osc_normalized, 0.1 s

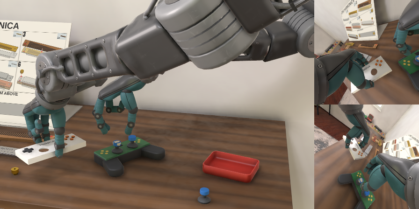R 541 -99 84, 0 1 -100, 100 -1 0, 38, tips 15 20 125, 24 73 126, 7 73 125, -10 40 66. L 656 2 75, 0 0 -100, -81 59 0, 51, tips 15 -12 125, 24 -78 125, 6 -78 125, -10 -42 56. Camera 242 800 496, 21 -91 -35, -97 -22 0

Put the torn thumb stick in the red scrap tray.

[0.000, 0.001, -0.009, -0.004, 0.004, 0.002, 0.21, 0.000, 0.000, 0.000, 0.000, 0.000, 0.000, 0.000, 0.000, 0.000, 0.000, 0.000, 0.000, 0.000, 0.000, 0.000, 0.000, 0.000, 0.000, 0.24, 0.000, 0.000, 0.000, 0.000, 0.000, 0.000, 0.000, 0.000, 0.000, 0.000, 0.000, 0.000]
